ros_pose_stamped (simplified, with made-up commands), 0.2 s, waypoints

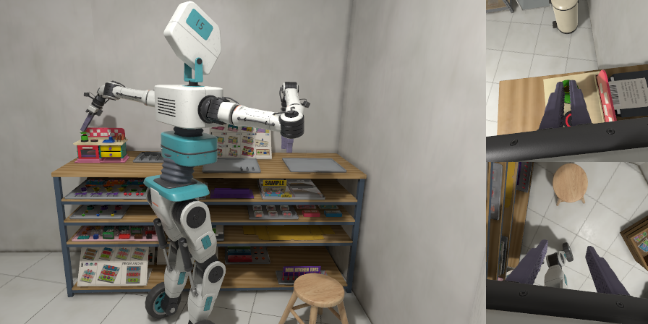R 352 -328 240, 0 0 -100, -48 -88 0, 70. L -201 862 201, -44 29 -85, 55 83 -1, 11. Base. Camera -737 -1365 565, 61 75 -26, 78 -62 2
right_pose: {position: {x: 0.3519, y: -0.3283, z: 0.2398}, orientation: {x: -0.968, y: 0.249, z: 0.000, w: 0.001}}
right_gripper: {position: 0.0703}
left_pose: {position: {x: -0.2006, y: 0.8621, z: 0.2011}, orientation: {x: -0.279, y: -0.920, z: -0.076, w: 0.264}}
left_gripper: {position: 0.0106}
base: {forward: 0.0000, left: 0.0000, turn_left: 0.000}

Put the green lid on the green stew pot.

left_pose: {position: {x: -0.1996, y: 0.8611, z: 0.1941}, orientation: {x: -0.279, y: -0.920, z: -0.076, w: 0.263}}
left_gripper: {position: 0.0005}
